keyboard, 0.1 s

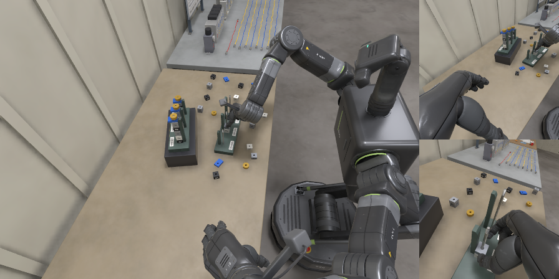R 22 783 740, -42 91 8, 18 0 98, 20, tips 16 22 124, 15 70 126, 6 45 64, -10 42 57, -22 40 52. L 23 536 151, 28 90 32, 76 0 -64, 96, tips 15 12 123, 21 -106 124, 4 -106 125, -13 -107 122, -28 -104 102. Base. Camera 871, -6 77 63, 100 8 0

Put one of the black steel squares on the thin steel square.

R> d1 r22 q2 z8 ring 0 0 -1
